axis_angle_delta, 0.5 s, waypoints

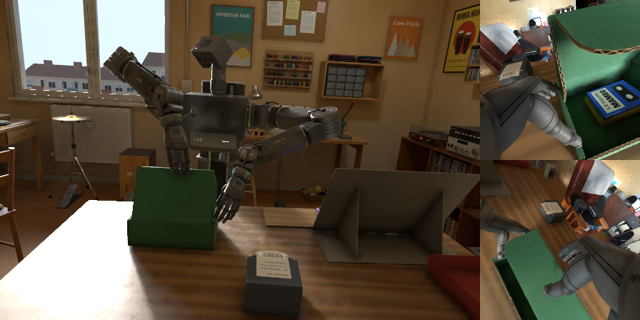R 535 -13 230, -21 -2 -98, 85 48 -19, 58, tips 13 4 105, 17 75 105, 4 75 105, -11 75 102, -23 76 91. L 513 95 90, 7 -49 -87, -99 -16 1, 81, tips 13 11 103, 17 -89 104, 3 -90 105, -11 -90 102, -24 -88 86. Base. Camera 1441 236 494, -96 -8 -25, -10 99 6

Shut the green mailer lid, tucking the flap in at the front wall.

right position: -0.1 0.2 -3.2; rotation: 0.70 -0.19 0.69 0.6; gripper: 5.7; thumb: 0.0 0.0 0.0; index: 0.0 0.0 0.0; middle: 0.0 0.0 0.0; ring: 0.0 0.1 0.0; little: 0.0 0.1 0.0
left position: -0.2 0.4 0.3; rotation: 0.17 -0.98 -0.04 0.2; thumb: -0.1 0.0 0.1; index: 0.0 0.1 0.0; middle: 0.0 0.0 0.0; little: 0.0 0.0 0.0
base: 0.0 0.0 0.0
